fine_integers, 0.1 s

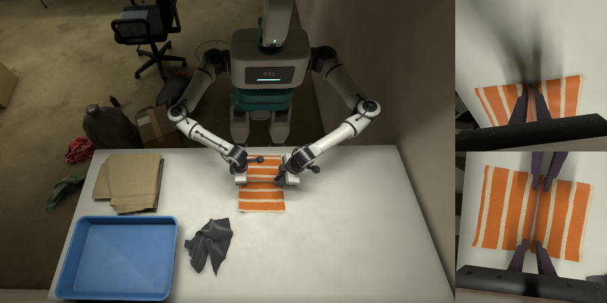R 508 -105 835, 0 10 -99, 100 1 0, 25. L 509 49 837, 0 -25 -97, 100 0 0, 17. Base. Camera 911 -115 1869, -48 -6 -88, -3 100 -5
50791,-10459,83505,-21618,-21758,-1171,2492,50857,4904,83707,20891,20920,-2674,1719,0,0,0

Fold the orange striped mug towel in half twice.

50792,-10461,83054,-21601,-21738,-1144,1594,50806,4922,83213,20903,20918,-2640,1675,-2,5,-1
